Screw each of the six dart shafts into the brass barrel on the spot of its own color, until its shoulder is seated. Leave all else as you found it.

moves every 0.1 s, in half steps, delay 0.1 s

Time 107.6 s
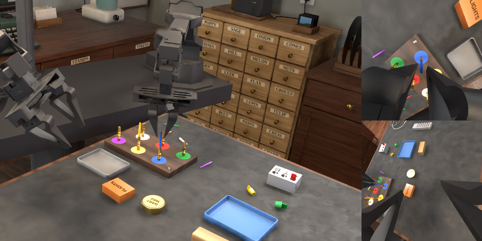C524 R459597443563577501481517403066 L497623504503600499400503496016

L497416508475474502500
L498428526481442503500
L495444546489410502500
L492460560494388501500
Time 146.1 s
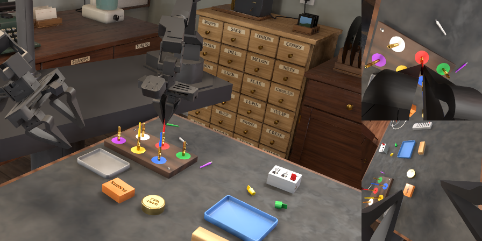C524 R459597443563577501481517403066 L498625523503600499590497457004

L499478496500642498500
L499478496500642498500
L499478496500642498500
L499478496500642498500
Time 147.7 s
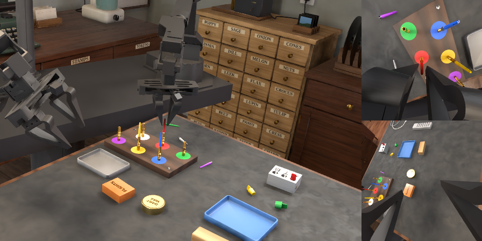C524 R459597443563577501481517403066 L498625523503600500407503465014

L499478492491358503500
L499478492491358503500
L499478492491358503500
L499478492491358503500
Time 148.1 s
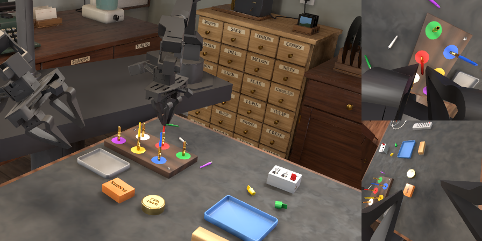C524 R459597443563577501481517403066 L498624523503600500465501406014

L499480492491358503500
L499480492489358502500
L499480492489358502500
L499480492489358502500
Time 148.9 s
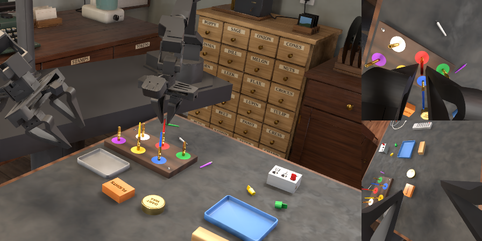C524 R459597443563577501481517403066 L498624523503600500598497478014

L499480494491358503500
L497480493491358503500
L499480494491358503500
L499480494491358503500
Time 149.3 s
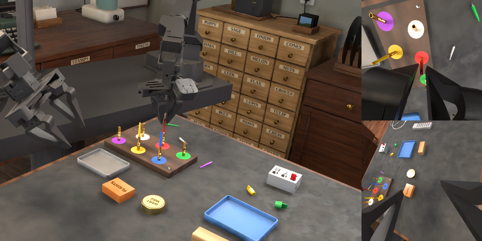C524 R459597443563577501481517403066 L498624523503600500581498559014

L499480496491358503500
L499478496491358503500
L499478496491358503500
L499480494491358503500
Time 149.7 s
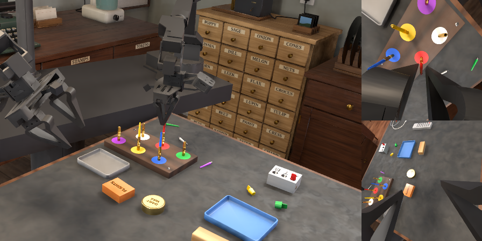C524 R459597443563577501481517403066 L498624523503600500508500600014

L499480494491358503500
L499480494491358503500
L499480494491358503500
L499480494491366503500
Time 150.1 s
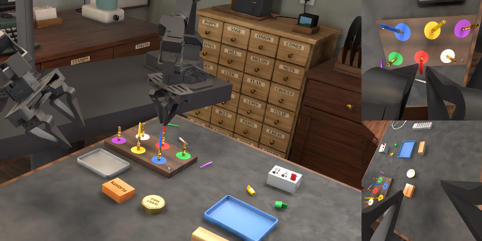C524 R459597443563577501481517403066 L498624523503600500430502572014

L499480494491406503500
hold
hold
hold
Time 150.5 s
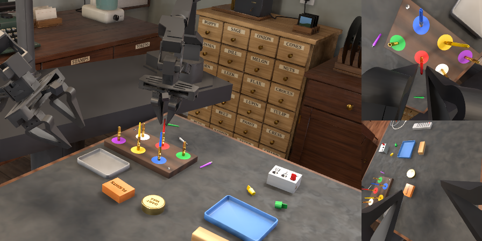C524 R459597443563577501481517403066 L498624523503600500404503528014

L499480494496546499486
L499480494498592500500
L499480494498630500500
L499480494498640500500
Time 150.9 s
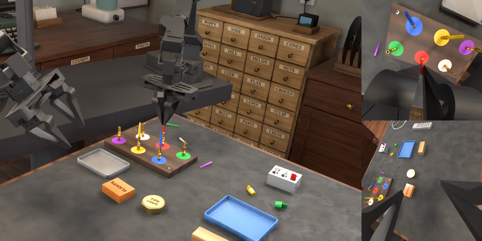C524 R459597443563577501481517403066 L498624523503600500418503557003

L499480494498642500500
L499478494498642498500
L497478493498642498500
L497480493498642498500
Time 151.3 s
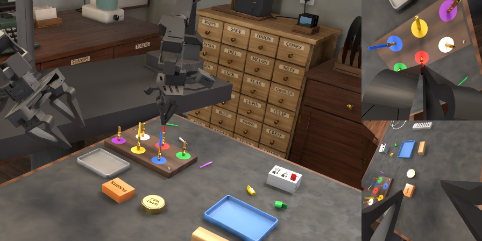C524 R459597443563577501481517403066 L498624523503600499489501599004

L499480494498642498500
L499480494498642498500
L499480496498642498500
L497480495498642498500
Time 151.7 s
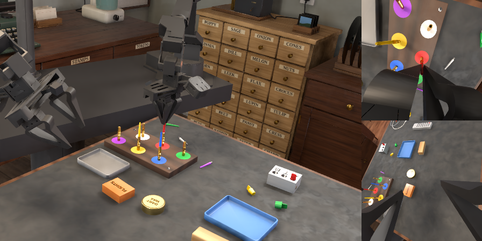C524 R459597443563577501481517403066 L498624523503600499567499574004

L497480495500642498500
L497480495500644498500
L497478495500644498500
L497478495500642498500
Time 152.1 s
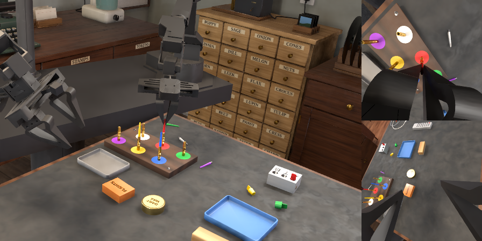C524 R459597443563577501481517403066 L498624523503600499600497497004

L499478494500642498500
L499478494498642498500
L499478494498642498500
L499478494498642498500
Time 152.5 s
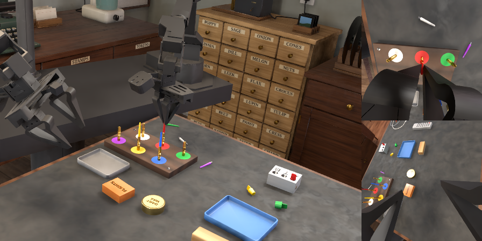C524 R459597443563577501481517403066 L498624523503600499564498423004

L499478494498642498500
L499478494498642498500
L499478496498642498500
L499478496498642498500
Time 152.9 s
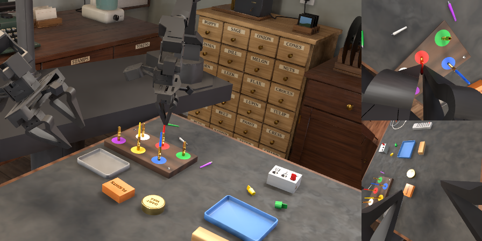C524 R459597443563577501481517403066 L498624523503600500484500401004

L499478496498642498500
L499478496498642498500
L499478496498642498500
L499478496498636498500
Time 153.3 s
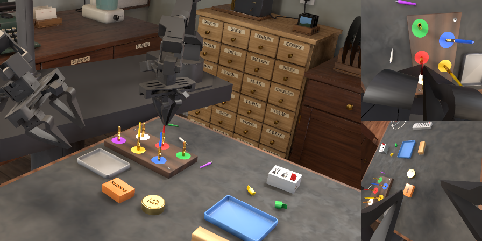C524 R459597443563577501481517403066 L498625523503600499415502447004

L499478496498596500500
L499478496496542499510
L499478496494468501500
L499478496491410503500
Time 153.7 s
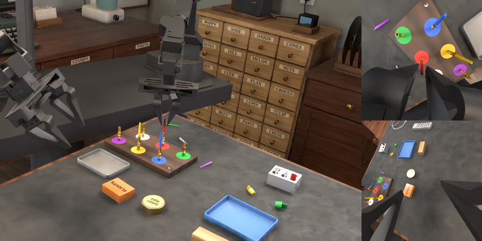C524 R459597443563577501481517403066 L498625523503600499400503494014

L499478496491374503500
L499476496491362503500
L497476493491360503500
L497476493491360503500
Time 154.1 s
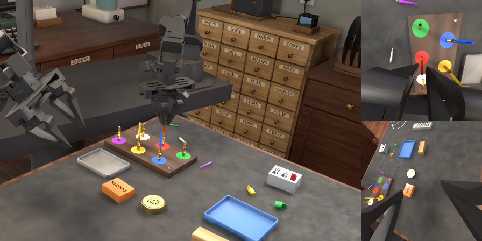C524 R459597443563577501481517403066 L498625523503600500429502430014

L497476493491360503500
L497476493489360502500
L497476491489360502500
L497476491489360502500
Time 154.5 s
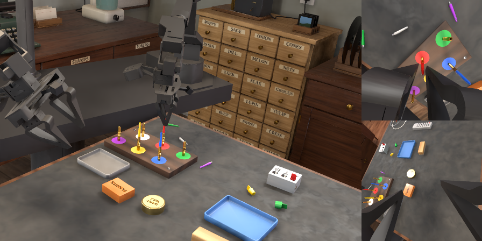C524 R459597443563577501481517403066 L498625523503600500506500400014

L497476491489360502500
L497478491489360502500
L497478491489360502500
L497478491489360502500
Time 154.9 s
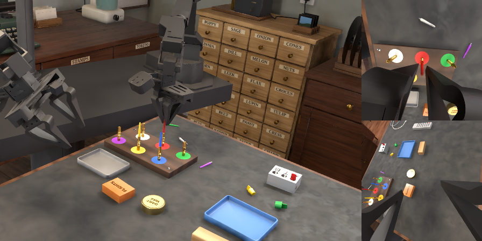C524 R459597443563577501481517403066 L498625523503600500579498438014

L497478491489360502500
L497478491489360502500
L497478491489360502500
L497478491489360502500
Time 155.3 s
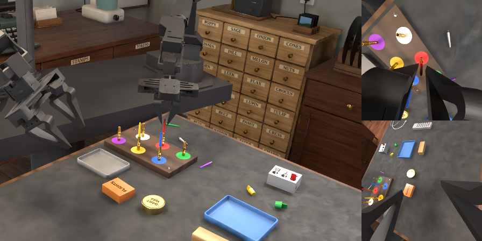C524 R459597443563577501481517403066 L498625523503600500598497518014

L497478491489360502500
L497478491489360502500
L497478491489360502500
L497478491489360502500
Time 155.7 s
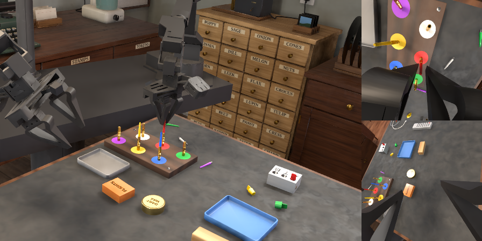C524 R459597443563577501481517403066 L498625523503600500551498586014

L497478491489360502500
L497478491489360502500
L497476491489360502500
L497476491489360502500
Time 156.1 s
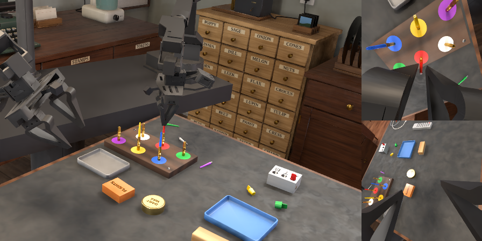C524 R459597443563577501481517403066 L499625523503600500470501595014

L497476491489360502500
L497476491489368502500
L497476491491406503500
hold
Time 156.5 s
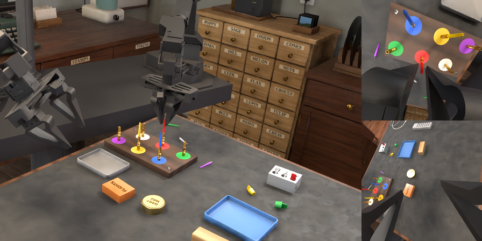C524 R459597443563577501481517403066 L499625523503600500410503543014

hold
L497476491494496501500
hold
hold
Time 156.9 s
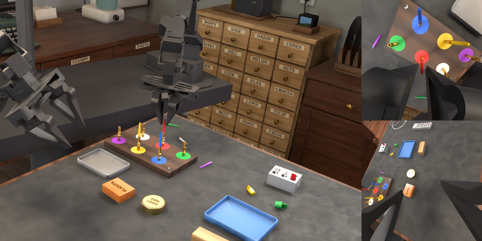C524 R459597443563577501481517403066 L498625523503600500405503532014

L497476491494500501486
hold
hold
hold
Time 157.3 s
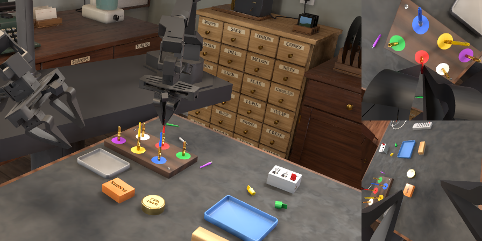C524 R459597443563577501481517403066 L498624523503600500405503531004

L497476491494508501500
L497478493496546501500
L497478493496592499500
L497478493498626500500
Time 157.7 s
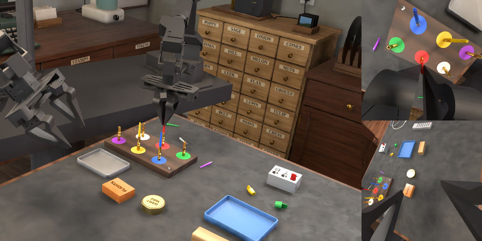C524 R459597443563577501481517403066 L499624523503600500410503544004

L495478493498638500500
L495478493498642500500
L495478493498642500500
L495478493498642500500
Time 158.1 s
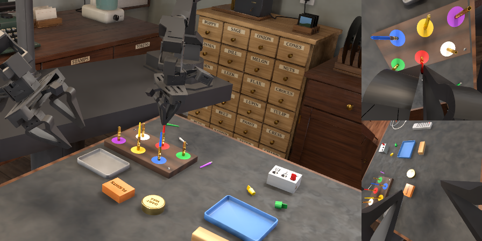C524 R459597443563577501481517403066 L499625523503600500471501596004

L495478495498642500500
L495478495500642498500
L495478495500640498500
L495478495500640498500
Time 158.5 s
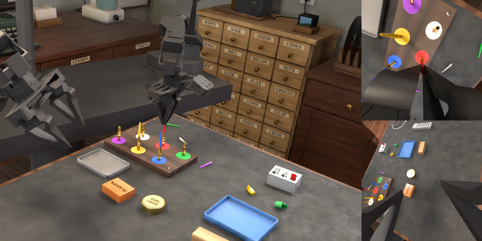C524 R459597443563577501481517403066 L499625523503600499553499585004

L495478495500642498500
L497478495500642498500
L497478495500642498500
L497478495500642498500
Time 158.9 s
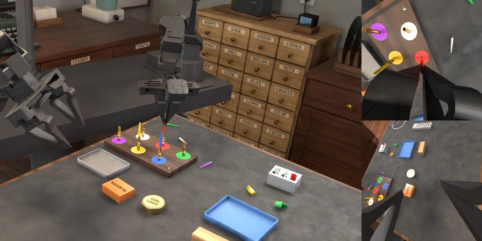C524 R459597443563577501481517403066 L498625523503600499599497517003

L499478496500642498500
L499478496500642498500
L499478496500642498500
L499478496500640498500
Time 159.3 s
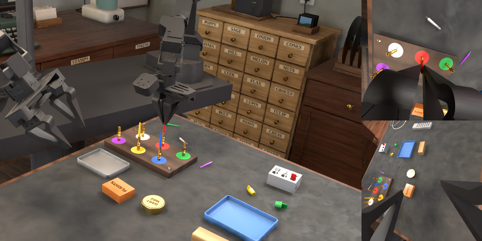C524 R459597443563577501481517403066 L498625523503600499577497437003

L501478496500640498500
L501478496500640498500
L501478496500640498500
L501478496500640498500
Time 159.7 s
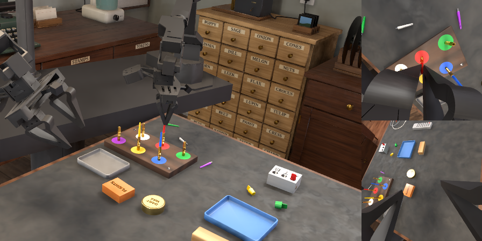C524 R459597443563577501481517403066 L498625523503600499504499400004

L501478496498642498500
L499478496498642498500
L499476496498642498500
L499476494498640498500
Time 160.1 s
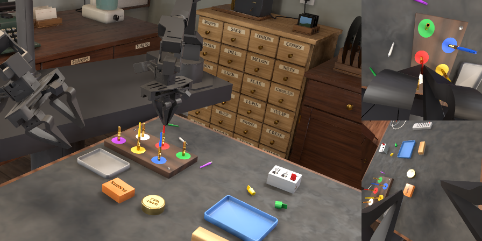C524 R459597443563577501481517403066 L498625523503600500428502431004

L499478494498634500500
L499478496498594500500
L497478495496550501513
hold
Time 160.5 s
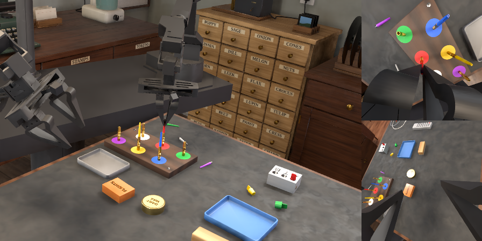C524 R459597443563577501481517403066 L498625523503600500400503494003

hold
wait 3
L499452492494500501500
L499432492490500500500
L500420490484500501500
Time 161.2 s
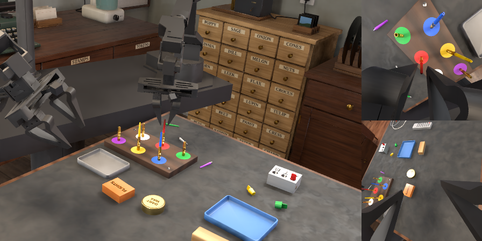C524 R459597443563577501481517403066 L498625523503600500400503497017

L502420488475496504500
L512426486471474514500
L527438484476446524500
L546450481482414538500
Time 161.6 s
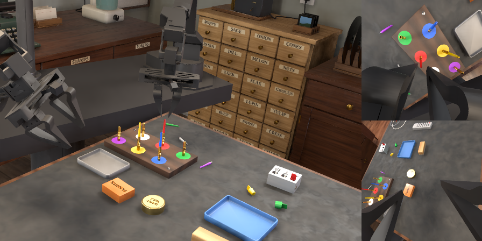C524 R459597443563577501481517403066 L498618523501600494400501494017

L560466477486394546500
L563490476493382554500
L561512475501378557500
L559520475507376558500
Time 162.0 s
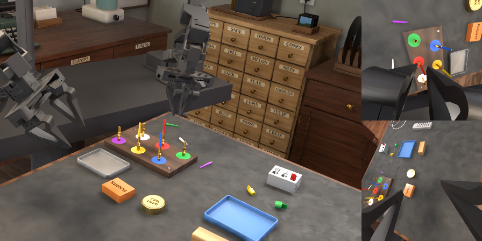C524 R459597443563577501481517403066 L506616520485598485420479443017

L557528475513378559500
L558536477517378559500
L559540475518380562500
L557548473522380562500
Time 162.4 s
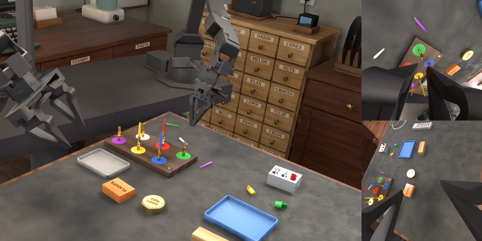C524 R459597443563577501481517403066 L516621517468591475486469406017

L555554472524384563500
L547554473522402552500
L536548476518424541500
L523530481510454526500
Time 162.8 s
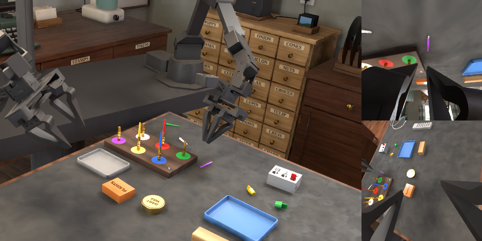C524 R459597443563577501481517403066 L525631513459583463555490417017

hold
hold
hold
hold
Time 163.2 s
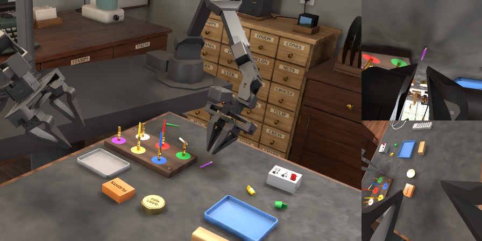C524 R459597443563577501481517403066 L527636511457581460570502429017

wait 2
L498498488496498499500
L491506482
L487516480
L483520477
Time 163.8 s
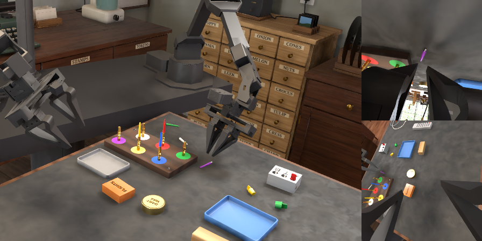C524 R459597443563577501481517403066 L527638511457581460571502429017

L487518478494500501500
L493514479
L498512486
L500508488496498499500
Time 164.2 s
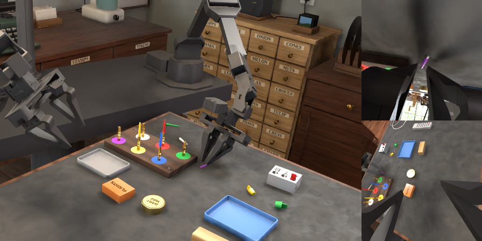C524 R459597443563577501481517403066 L525644510457581460570503429017

L502502490
L499500492
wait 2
L499500492498500498483
hold
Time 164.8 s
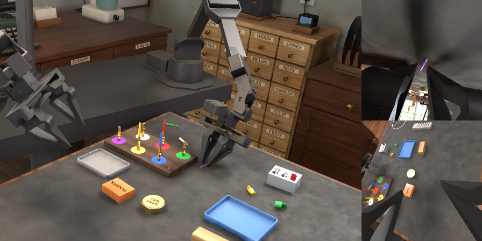C524 R459597443563577501481517403066 L525644509457580459571502429017

hold
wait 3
L502462490494500497500
L508432489492502497500
L527436498494510497500
